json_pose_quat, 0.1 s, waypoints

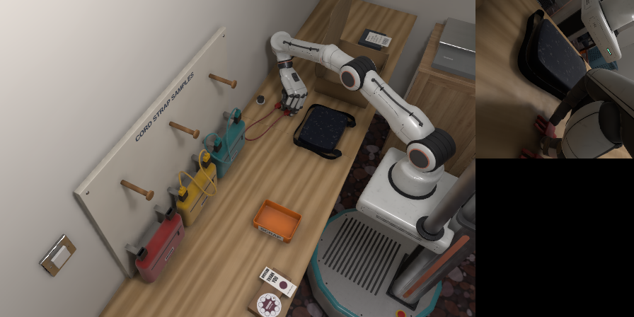R 650 -132 22, 7 34 -94, -98 22 0, 9, tips 22 46 176, 21 90 179, 9 62 104, -14 57 93, -30 56 84. Camera 114 1022 1368, 34 -48 -81, -82 -57 0
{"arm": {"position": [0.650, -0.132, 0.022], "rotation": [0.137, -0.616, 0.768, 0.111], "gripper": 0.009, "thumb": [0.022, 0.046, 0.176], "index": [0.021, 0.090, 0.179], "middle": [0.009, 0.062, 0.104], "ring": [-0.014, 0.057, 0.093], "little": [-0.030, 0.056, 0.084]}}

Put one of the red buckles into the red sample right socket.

{"arm": {"position": [0.651, -0.132, 0.027], "rotation": [0.139, -0.616, 0.768, 0.108], "gripper": 0.000, "thumb": [0.022, 0.056, 0.174], "index": [0.023, 0.077, 0.175], "middle": [0.009, 0.061, 0.100], "ring": [-0.014, 0.057, 0.090], "little": [-0.030, 0.056, 0.081]}}
